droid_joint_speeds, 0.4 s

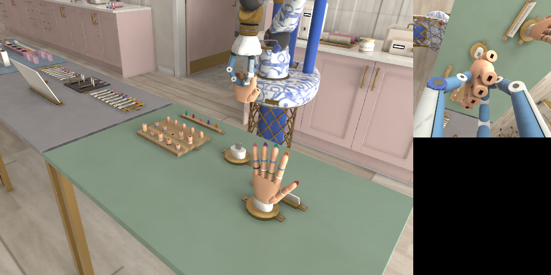R joints -39 35 -59 91 31 70 -4, 543 -19 297, 3 -2 -100, 93 -36 4, 20, tips 0 -29 146, 8 10 142, -7 10 142. Torso joints 592. Base. Camera 1475 207 622, -82 -31 -49, -36 93 2

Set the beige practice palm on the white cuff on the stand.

[0.05, 0.09, 0.10, 0.14, 0.09, -0.21, -0.07, 0.96, 0.000, 0.000, 0.000, 0.000, 0.000, 0.000, 0.000, 0.000, 0.000, 0.000, 0.000, 0.000, 0.000]
